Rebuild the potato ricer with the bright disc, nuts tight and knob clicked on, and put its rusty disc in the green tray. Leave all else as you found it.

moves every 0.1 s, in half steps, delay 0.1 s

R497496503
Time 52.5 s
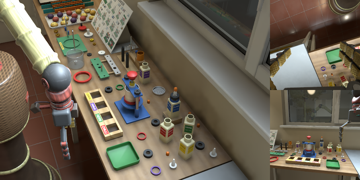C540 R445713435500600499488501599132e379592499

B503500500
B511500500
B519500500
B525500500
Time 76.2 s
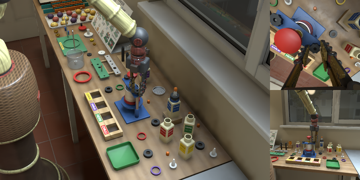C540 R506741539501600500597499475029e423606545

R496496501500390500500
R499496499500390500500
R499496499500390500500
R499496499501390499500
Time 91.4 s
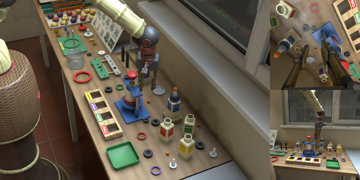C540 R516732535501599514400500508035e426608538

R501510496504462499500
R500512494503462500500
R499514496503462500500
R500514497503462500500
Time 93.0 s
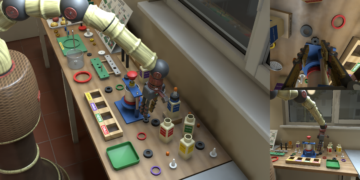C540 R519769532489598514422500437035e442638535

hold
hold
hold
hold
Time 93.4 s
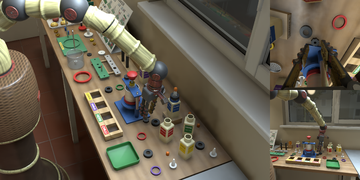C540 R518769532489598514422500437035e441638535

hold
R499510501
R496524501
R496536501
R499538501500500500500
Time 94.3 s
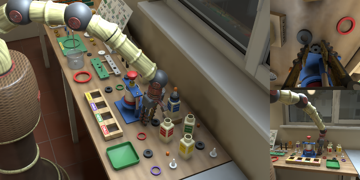C540 R518781532488598514422500437035e444647535

hold
hold
hold
hold
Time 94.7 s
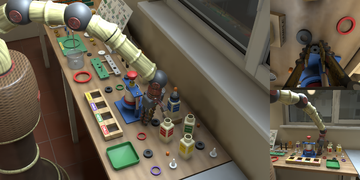C540 R518781532489598514422500437025e444647535

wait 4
R496496501
hold
hold
hold
R497484503
R497468503
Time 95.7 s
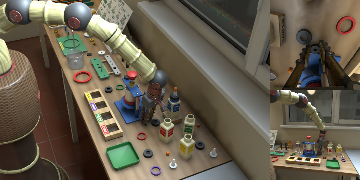C540 R518780532488598514422500437025e444646535

R499442501
R496426499
R498424487500502500500
R498438470500506500500
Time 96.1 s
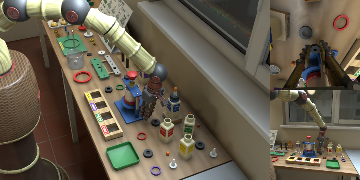C540 R518768532489598514422500437025e441636535

R498454442501512501500
R501468417501518501500
R499486401501520501500
R498500400500520500500
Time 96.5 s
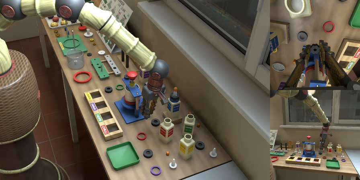C540 R518760517490598516416500446025e439635525

R498514405499520499500
R498530419497518500500
R497546449497512500500
R498558476499506499500
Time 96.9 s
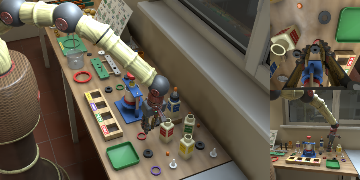C540 R518765498492598517409500458025e439643516

R499562493
R497558500
R497540503
R497520503499500499515
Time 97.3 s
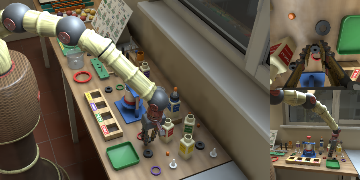C540 R519779496492598517409500459025e441653514

R497504503
hold
hold
hold
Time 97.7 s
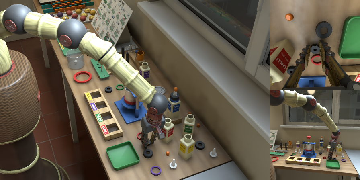C540 R519780496493598516409500459029e441653514

hold
hold
hold
hold
R496482501
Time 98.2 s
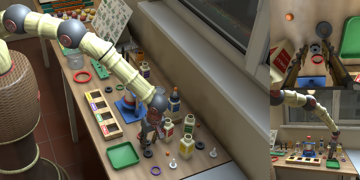C540 R519781496493598516409500459040e441653514

R496464501
R499436501
R497414503500500500496
R496396507500506500500
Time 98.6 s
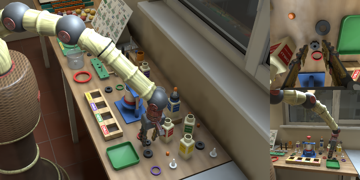C540 R519771496493598516409500459040e439644515

R493394513500514500500
R492404520500524500500
R489418526501532501500
R488434527501536501500
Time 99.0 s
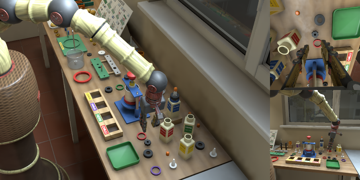C540 R517750499496598517404501472036e433627518

R490444527500538503500
R490454527500538503500
R490460527500536500500
R488464527500536500500
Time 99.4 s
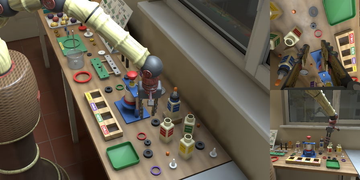C540 R516740504501598518400501501036e428617522

R488464527497536500500
R488468527496536501500
R489472526497536503500
R489474526499536501500
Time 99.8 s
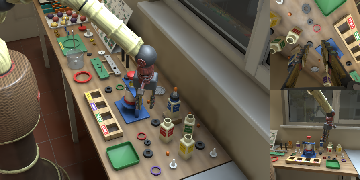C540 R513733510505599515404501528036e423609526

R490474527497538500500
R488476527497538503500
R488478527497536503500
R489480526499536501500
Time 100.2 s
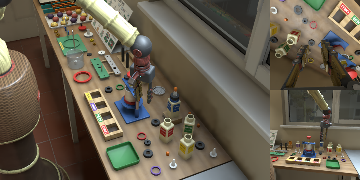C540 R512728515508599511416501554036e419603530

R488480527499536501500
R488480527497536503500
R490482527497536503500
R490484527497536503500
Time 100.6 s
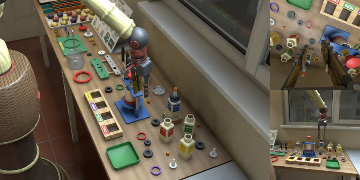C540 R510725521510599507434501575036e416599535

R488484527499538504500
R488484527500538503500
R486486526499536501500
R488488524497536503500
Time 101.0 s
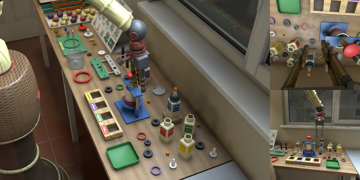C540 R508723526509599504458500591036e414596539

R489486526499536504500
R488488527500538503500
R489488526500538503500
R488488527500536503500
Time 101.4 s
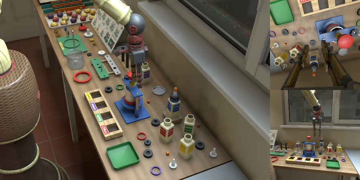C540 R506720532508600501485501599036e412594543

R489488526500536503500
R489490526500536503500
R489490526501536504500
R488490524501538504500
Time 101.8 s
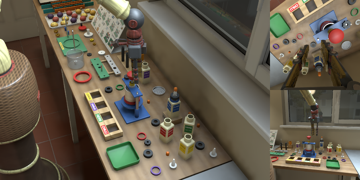C540 R504719538506600499513500599036e411593546

R488492524500538503500
R489492526500536503500
R489492526503536503500
R488492524503536503500
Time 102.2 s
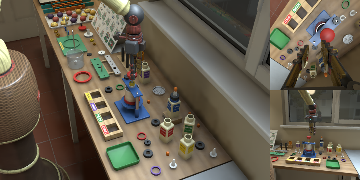C540 R502718543503600498540500592036e411592548

R488494524501536501500
R489494526501538501500
R488492524501538501500
R488492524501536501500
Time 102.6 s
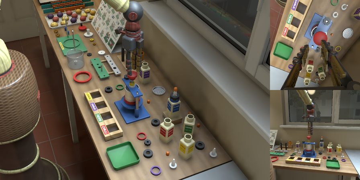C540 R500717549501600499565500576036e409591550

R489494526501536501500
R489496526500536500500
R490496524500536500500
R489496523500538500500
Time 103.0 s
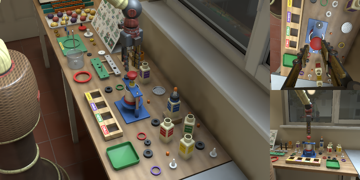C540 R498716554500600499581500559036e409590552

R488498524500538500500
R488498524500536500500
R489498523501536499500
R490498524501536499500
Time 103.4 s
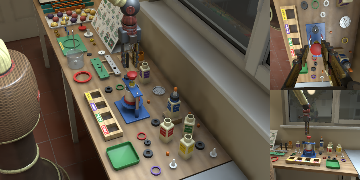C540 R496716560500600499595500530036e407589555

R488498524500536500500
R488500524500538500500
R489502523500536500500
R492504517501528501500
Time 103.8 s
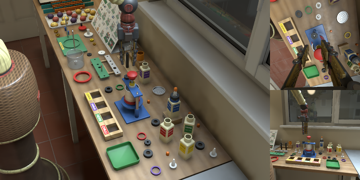C540 R494717566501600499600499502036e406589558

R493506510500520500500
R496504504501510499500
hold
R497496497
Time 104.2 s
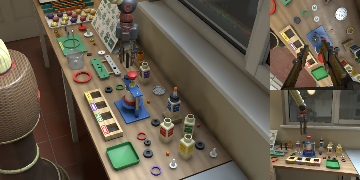C540 R493719568501600499599499489036e406589559

R497496497500500500500
hold
hold
hold
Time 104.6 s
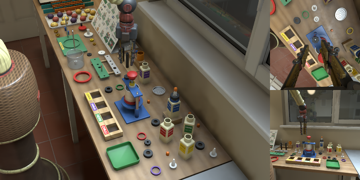C540 R493718568501600499599499489036e406589559

hold
hold
R497498494
hold
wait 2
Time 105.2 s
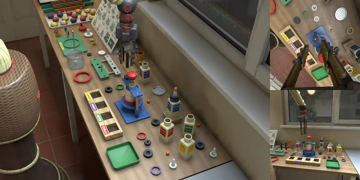C540 R493719568501600499599499490036e406589558

R499508499
R499522499
R499546499500504500500
R499566499500508500500
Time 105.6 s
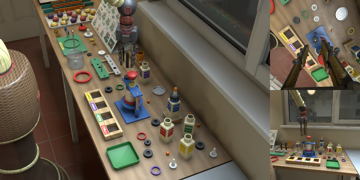C540 R493724568500600499599499488036e409592559

R499576499500512500500
R499570499501514499500
R497550497501512499500
R496528496501508499482
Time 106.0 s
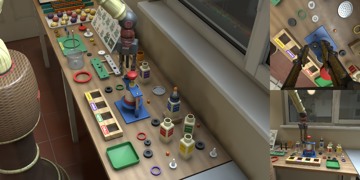C540 R493740568500600500598500479036e416599559

R497510497500506497500
hold
R499496499500502500500
R499496499500494500500
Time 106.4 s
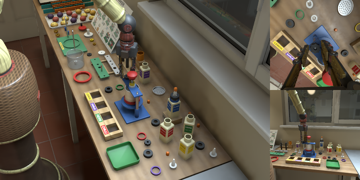C540 R493741568501600500597499476033e416600559

R499498499500454500500
R499496499500412500500
R499496499500394500500
R499496499501390501492
